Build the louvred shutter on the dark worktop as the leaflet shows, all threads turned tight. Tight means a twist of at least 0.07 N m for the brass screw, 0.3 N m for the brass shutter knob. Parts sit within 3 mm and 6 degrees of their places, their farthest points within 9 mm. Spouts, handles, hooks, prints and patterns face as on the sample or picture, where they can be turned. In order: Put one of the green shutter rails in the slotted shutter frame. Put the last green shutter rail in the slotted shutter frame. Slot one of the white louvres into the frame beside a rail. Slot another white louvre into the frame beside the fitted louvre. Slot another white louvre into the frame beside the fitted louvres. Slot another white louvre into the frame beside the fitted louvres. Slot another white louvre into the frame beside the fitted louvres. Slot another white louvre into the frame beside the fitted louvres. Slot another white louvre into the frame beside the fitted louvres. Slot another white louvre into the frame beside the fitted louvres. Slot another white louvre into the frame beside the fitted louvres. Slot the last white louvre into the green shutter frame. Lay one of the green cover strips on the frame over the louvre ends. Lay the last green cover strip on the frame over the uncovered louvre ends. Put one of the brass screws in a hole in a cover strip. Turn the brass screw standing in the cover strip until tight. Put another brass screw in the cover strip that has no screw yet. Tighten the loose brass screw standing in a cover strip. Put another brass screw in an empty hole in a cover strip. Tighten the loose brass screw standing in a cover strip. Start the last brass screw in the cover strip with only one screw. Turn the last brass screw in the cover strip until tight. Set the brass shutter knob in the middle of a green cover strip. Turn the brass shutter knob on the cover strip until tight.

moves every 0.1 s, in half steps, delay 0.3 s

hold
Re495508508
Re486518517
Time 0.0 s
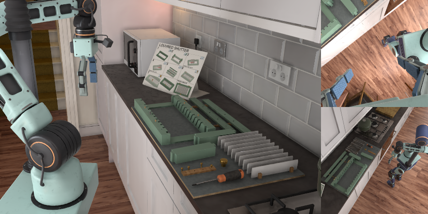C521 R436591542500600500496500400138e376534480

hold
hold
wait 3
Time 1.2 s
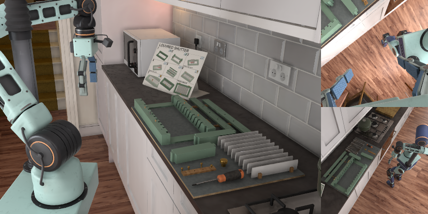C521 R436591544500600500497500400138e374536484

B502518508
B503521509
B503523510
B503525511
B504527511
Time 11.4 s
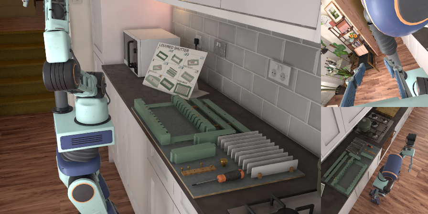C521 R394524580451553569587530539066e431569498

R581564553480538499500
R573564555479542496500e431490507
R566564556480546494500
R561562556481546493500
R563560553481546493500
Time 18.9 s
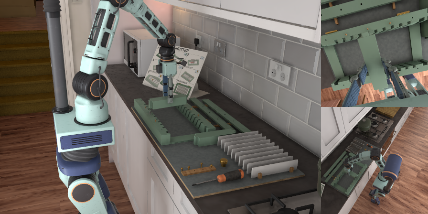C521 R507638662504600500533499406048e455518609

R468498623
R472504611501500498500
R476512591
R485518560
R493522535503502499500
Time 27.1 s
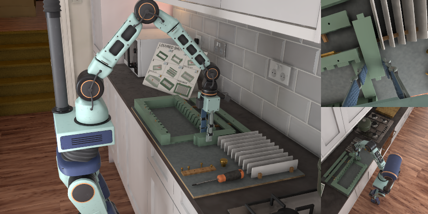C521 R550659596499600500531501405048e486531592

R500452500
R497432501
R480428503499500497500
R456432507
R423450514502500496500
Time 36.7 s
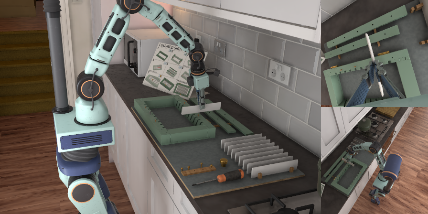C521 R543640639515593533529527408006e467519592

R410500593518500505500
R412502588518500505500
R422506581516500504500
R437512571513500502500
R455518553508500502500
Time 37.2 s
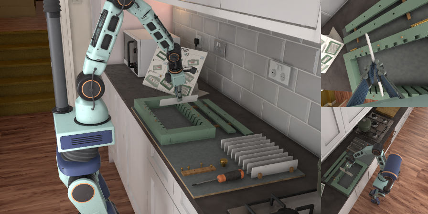C521 R515640667512587548528544414006e460517593

R473520535
R487518520504498502500
R497512510
R501506503
hold
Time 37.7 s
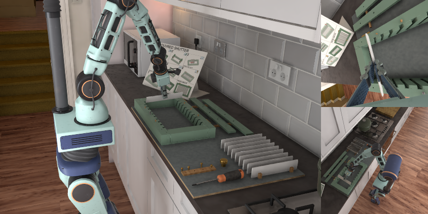C521 R504645680510584554527549418006e465519595

R500500500
hold
hold
R496502503
R495506506
R494510508
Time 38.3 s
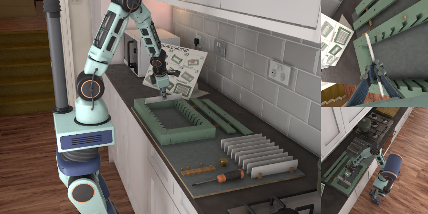C521 R504645680510583554527550418006e467520595

R495512509
R497512505
R497510505
R496512507499500502500
R497516510
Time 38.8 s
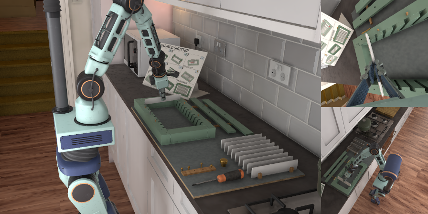C521 R503648682510583554527550418006e470521596

R498524513498498504500
R498528517500496504500
R497530519500498504500
R497526514498498504500
R498520513
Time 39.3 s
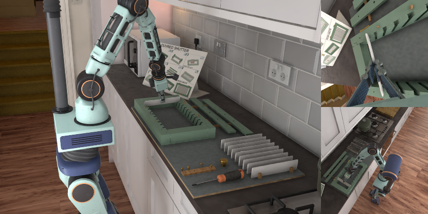C521 R502653685508584553527550418006e476525599

R498514508
R498506504
hold
hold
R500502500500500500500
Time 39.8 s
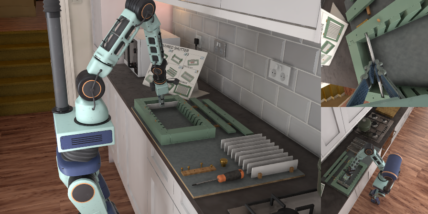C521 R502658688505585553527550418006e480529602

R500502500500500500510
R500502500500500500508
hold
hold
R500498500
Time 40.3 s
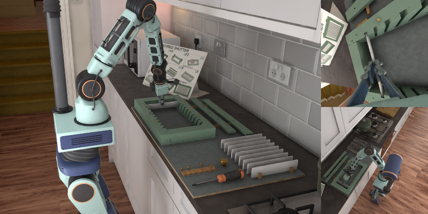C521 R501659688505585553527550418013e481529602

R502490496
R505482491
R508468480
R514456469498500499505
R527452451496500498500
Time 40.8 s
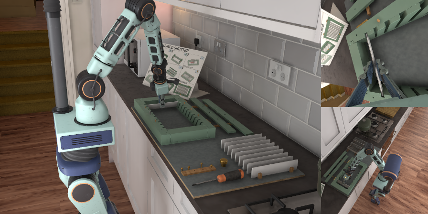C521 R502657687505585553527550418014e478527601

R544460437494500499500
R563474422489500499500
R577488411487500495500
R585496404485500494500
R589498402484500496500
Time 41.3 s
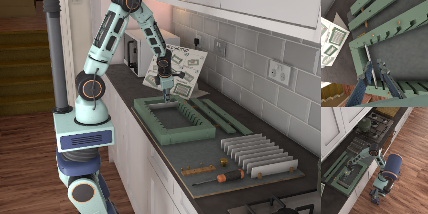C521 R514646670506588548528544415019e466520597

R589500402484500496500
R589502402483500494500
R589502402483500494500
R591500403483502494500
R589500402483500494500
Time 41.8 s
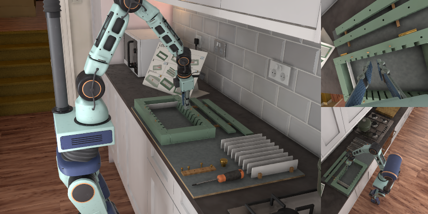C521 R538645643510593535530530410019e470521594

R589500402485500494500
R589500402485500494500
R589500402483500494500e540528500
R588500403483500494500
R586500407485500494500
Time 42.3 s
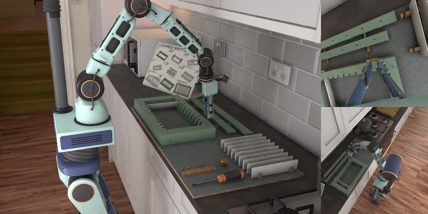C521 R563645616515597521531516406019e480526591

R580506411485502494500
R568514425487502495500
R548522446491500495500
R531526466494500495500
R514522485
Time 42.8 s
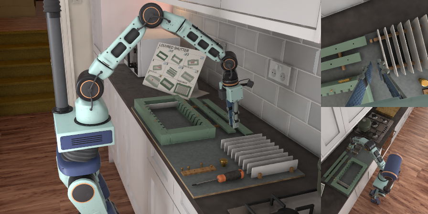C521 R583647594518598509531503405019e493537590

R504516497498500499500
hold
R500504500
hold
hold
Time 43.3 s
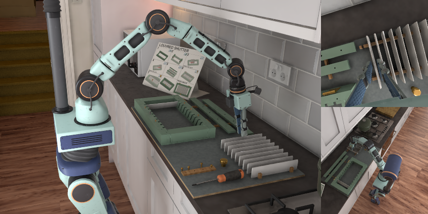C521 R587652589520598506532500405019e497540589

R499504502
R499508502
R501516503
R501520503503500499500
R501522503
R502522501
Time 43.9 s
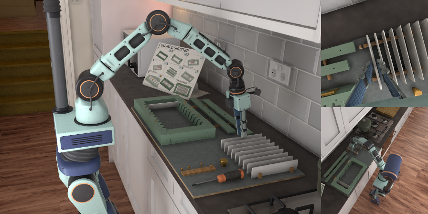C521 R587654590520598506531500405019e497541589

R501518503502500501500
R501512503502500501481
hold
hold
hold
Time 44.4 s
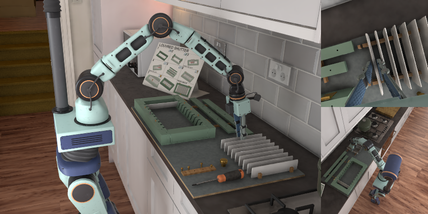C521 R587659590520598508531501405016e499544588

hold
hold
R500498500
R500490500
R500478500
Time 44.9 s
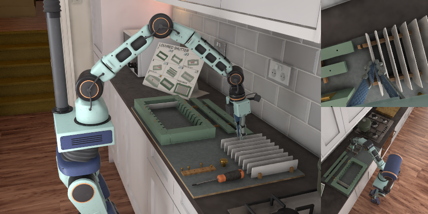C521 R587659590520598508531501405006e499544588

R500458500
R497442501
R487434511502500501500
R475438527504500502500
R456454547508500502500
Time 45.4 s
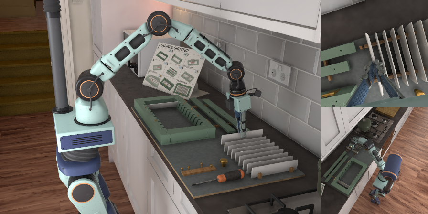C521 R587650590520598508531501405006e496540588

R436472564512500504500
R420486578516500504500
R411496589518500505500
R409500590518500505500
R408500592517500506500
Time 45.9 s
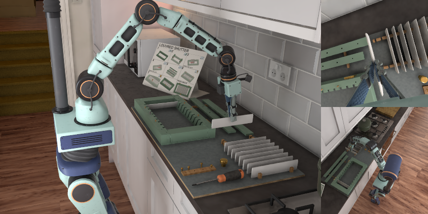C521 R573640604519597516531510406006e483529589

R408500592517500506500
R410500591516500504500
R411500589516500504500
R409500590518500505500
R409500590518500505500
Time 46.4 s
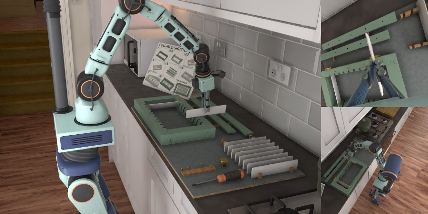C521 R547640629515594531530526408006e469520591

R409498590518500505500
R410500591518500505500
R411502589518500505500
R420506581515500506500
R436510568512500504500
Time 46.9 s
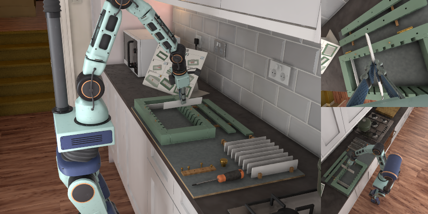C521 R522640654512588546528541413006e459516591

R457518552508498502500
R475520535506498501500
R488516519
R495512509
hold
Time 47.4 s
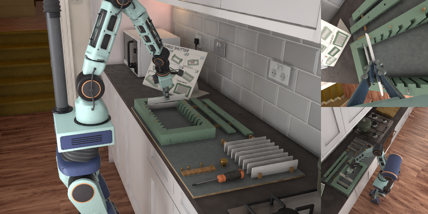C521 R507643671510584554528550418006e461517593

hold
hold
R500506504
R499512506e510504512
R498514508e511504510
R496512507e513506505
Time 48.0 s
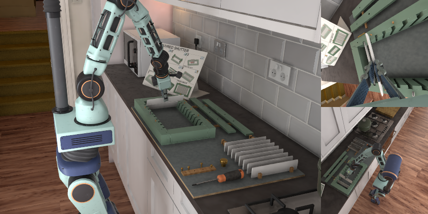C521 R506645672510583555528550418006e463518594

R497510505e513506502
R497510505e513506502
R496512507499500502500e514508503
R498516508
R498522513498498504500
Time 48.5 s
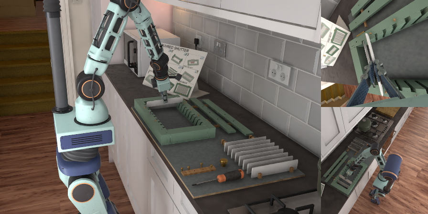C521 R505649675510583555528550418006e467519595

R496528516500496504500
R495532518500496504500
R496528516498498504500
R496520512
R498514508
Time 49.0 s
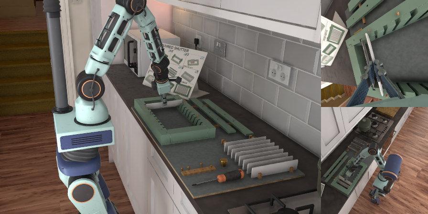C521 R504654678506584554528551418006e475524598

hold
R501502503500500500500
hold
hold
R500502500500500500510
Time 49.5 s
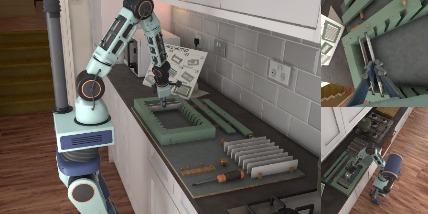C521 R504658680504584554527550418006e478526599

R499502502500500500508
hold
hold
R501498498
R503492495
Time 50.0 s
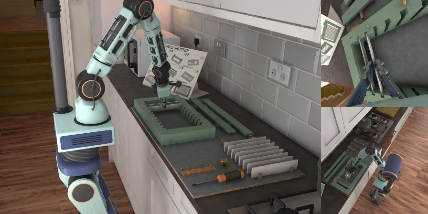C521 R504659680504584553528550418014e478527599

R503482490
R507468481
R514456469498500499505
R528454454496500498500
R544460437494500499500
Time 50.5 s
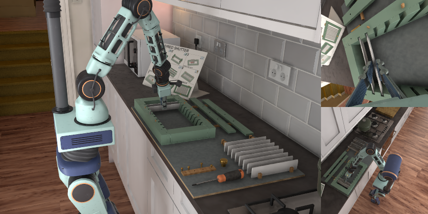C521 R504656679504584553528550418014e473523599

R563474422490500497500
R576486413487500495500
R584496406484500496500
R588500403484500496500
R588502403485500494500
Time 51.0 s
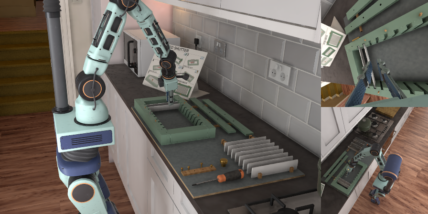C521 R516646662506587549529545415019e464519595

R589500402483500494500
R589500402483500494500
R591500403483502494500
R591500403482502495500
R591500403483500494500
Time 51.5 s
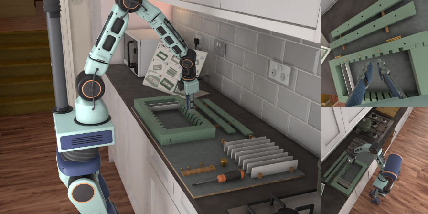C521 R540645636510593535531531410019e472522593

R588500403483500494500
R588500403483500494500
R590500404483500494500
R588500403485502494500
R579506412485502494500e547540495
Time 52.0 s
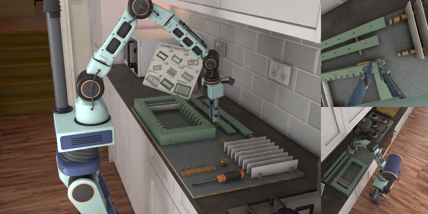C521 R565645609515597521531515406019e484529591

R568514425488500494500e542540497
R549522449491500495500
R531524466493500496500
R514522485
R504516497
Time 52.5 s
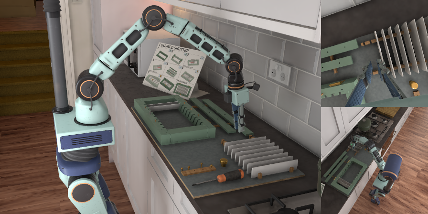C521 R587647585519598508532502405019e496540588

R500508500
hold
R499502502
hold
hold
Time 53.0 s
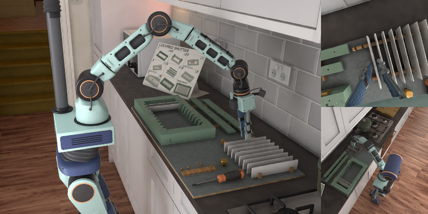C521 R589652582520598506532499405019e498542588

hold
R500504500
R500508500
R502516501502500501500
R502520501
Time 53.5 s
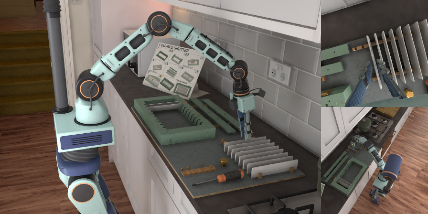C521 R589652583520598506532499405019e499542588

R502522501503500499500
R501522503
R499518502
R500512500500500500481
R500504500
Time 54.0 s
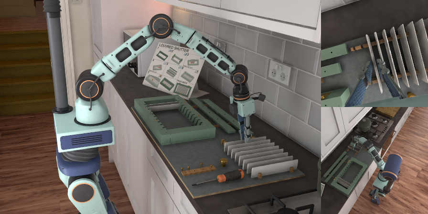C521 R590657583520598507532501405019e501545587

hold
hold
R500500500
hold
R500498500
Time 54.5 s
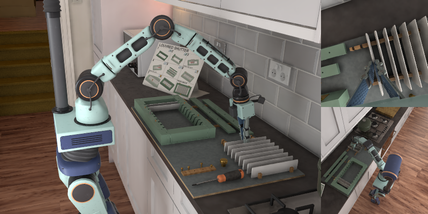C521 R590659583520598507531501405006e501545587

R500490500
R500478500
R500460500
R498442504502500501500
R489432512
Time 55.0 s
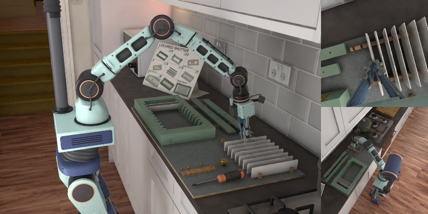C521 R590657583520598507532501405006e500544587

R475436523504500502500
R455452544508502502500
R437472562512502504500
R421488579516500504500
R411496589518500505500
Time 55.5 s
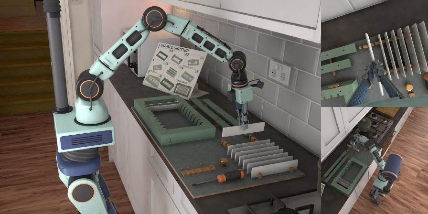C521 R582640590520597512531505405006e491535588

R409500590518500505500
R408500592517500506500
R408500592517500506500
R409500590518500505500
R409500590518498505500
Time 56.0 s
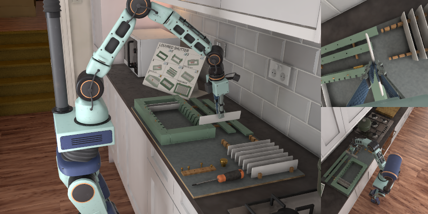C521 R560639612517595525530520407006e476524590

R409500590518498505500
R410500588518500505500
R409500590518500505500
R409498590518500505500
R411500589517500506500
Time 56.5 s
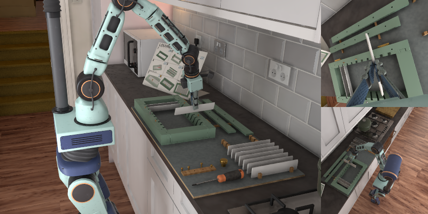C521 R535639637513591540529535411006e463517590

R420506581515500506500
R436514568512500504500
R458518551508500502500
R473520535506498501500
R488516519
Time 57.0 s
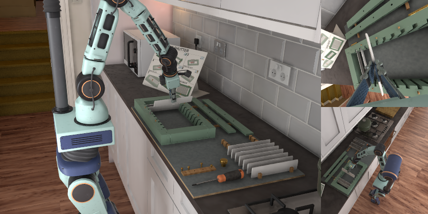C521 R512641659510585552527548417006e457515592

R495512509
hold
hold
hold
R501504503
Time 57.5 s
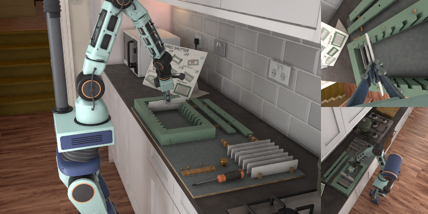C521 R509645664510583555528551418006e460517593

R500510504498500499500
R499514506
R498512508
R496512507
R495510504e506504510
R497512505499500502500
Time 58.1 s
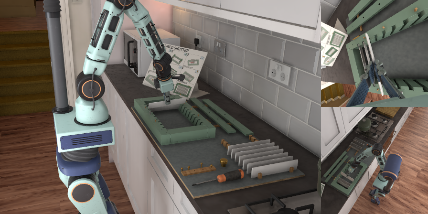C521 R509647665510584554528550418006e463518594

R497516510
R498524513498498504500
R496528516500496504500
R498530517500496504500
R499526515498498504500
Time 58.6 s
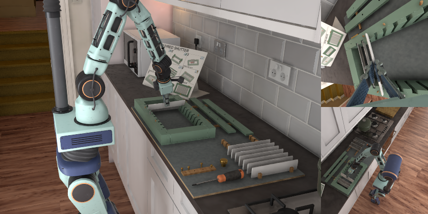C521 R508651668509584553527550418006e467520597

R496520512
R498514508
R498506504
hold
R500500500
